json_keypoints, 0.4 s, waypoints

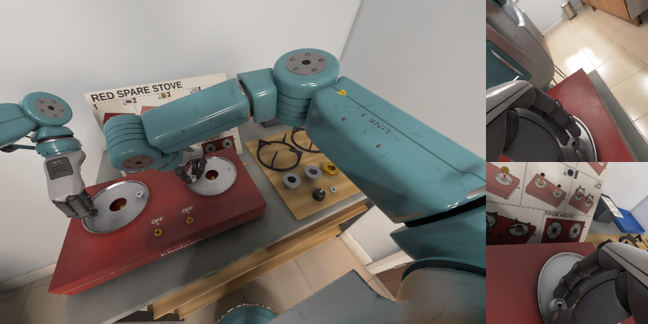R 504 -11 917, 2 7 -100, 59 -80 -4, 11, tips 14 33 125, 23 60 125, 6 59 125. L 502 239 917, -3 8 -100, 98 18 -2, 11, tips 16 -33 124, 23 -59 125, 6 -60 124. Base. Head -23 46. Camera 179 -30 1276, 64 -27 -72, -39 -92 0
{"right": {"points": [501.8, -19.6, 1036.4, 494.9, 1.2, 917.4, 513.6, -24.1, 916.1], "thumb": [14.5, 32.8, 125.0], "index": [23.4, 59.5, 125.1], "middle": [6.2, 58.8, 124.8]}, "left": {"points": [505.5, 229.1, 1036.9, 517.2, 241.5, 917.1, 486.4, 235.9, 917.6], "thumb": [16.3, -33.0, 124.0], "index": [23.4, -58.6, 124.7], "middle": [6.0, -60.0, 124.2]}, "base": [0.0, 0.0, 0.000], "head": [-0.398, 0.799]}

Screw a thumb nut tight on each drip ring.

{"right": {"points": [502.9, -21.7, 1040.7, 492.5, -1.5, 921.7, 517.0, -23.9, 920.4], "thumb": [14.5, 31.7, 125.0], "index": [23.4, 60.6, 125.1], "middle": [6.2, 59.8, 124.8]}, "left": {"points": [504.1, 226.7, 1040.8, 516.6, 243.0, 921.4, 485.7, 230.9, 921.1], "thumb": [16.3, -32.0, 124.0], "index": [23.4, -59.6, 124.7], "middle": [6.0, -61.0, 124.2]}, "base": [0.0, -0.2, 0.000], "head": [-0.396, 0.800]}
